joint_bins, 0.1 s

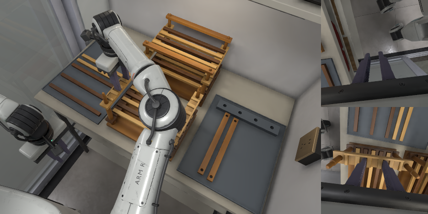R joints 106 8 -105 56 -72 88 152, 582 -73 190, 4 -3 -100, 96 -28 5, 46. L joints 106 23 -107 127 -84 73 -8, 300 60 97, 0 0 -100, -95 32 0, 24. Torso joints 341. Base. Camera 128 -294 846, 50 8 -86, 22 -97 4

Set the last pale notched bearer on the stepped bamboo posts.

128 128 128 128 128 128 128 71 128 128 128 128 128 128 128 47 128 128 128 128
